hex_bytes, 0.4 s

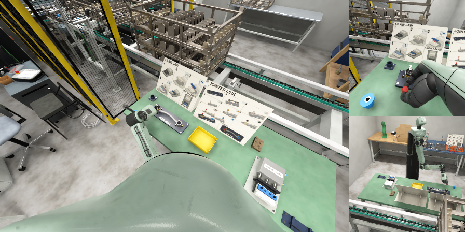R -208 721 528, -33 88 35, 73 0 69, 4, tips 19 40 148, 21 72 150, 8 54 76, -13 52 67. Base. Camera 1674, 0 82 57, 100 0 0

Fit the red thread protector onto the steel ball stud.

89D97465485981376FFFF800800800800800800800800800800800800800800800
